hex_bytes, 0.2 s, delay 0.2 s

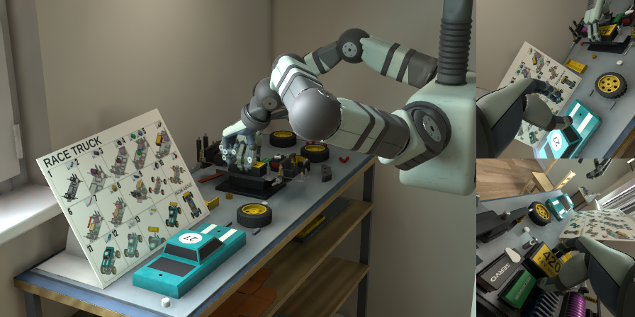R 25 679 1804, -4 100 0, -49 -2 -87, 54, tips 12 6 104, 20 73 105, 5 72 106, -8 35 52. L -2 561 1504, 0 100 0, 76 0 -65, 41, tips 12 -13 104, 20 -66 105, 5 -66 105, -9 -33 55. Base. Camera 772, 0 35 94, 100 1 0

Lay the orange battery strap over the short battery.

7FC7FB7A88008008005BE80080E8008008008008008008008007FE80C8008008008008008007ED800800800800800800800800800800800800800800800
